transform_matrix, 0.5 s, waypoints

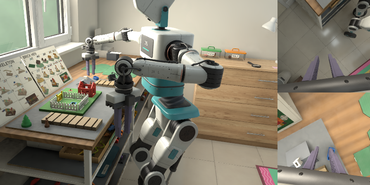R 361 -693 61, 0 0 -100, -90 -45 0, 37. L 380 460 160, 0 0 -100, -88 -47 1, 34. Base. Camera 598 1315 641, -29 -90 -34, -96 29 5
right matrix: 0.446 -0.895 -0.003 0.361 -0.895 -0.446 0.001 -0.693 -0.003 0.002 -1.000 0.061; gripper: 0.037
left matrix: 0.470 -0.883 -0.004 0.380 -0.883 -0.470 -0.004 0.460 0.001 0.005 -1.000 0.160; gripper: 0.034
base: 0.000 0.000 0.000

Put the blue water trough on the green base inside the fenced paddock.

right matrix: 0.451 -0.893 0.003 0.326 -0.893 -0.451 0.003 -0.689 -0.001 -0.004 -1.000 0.058
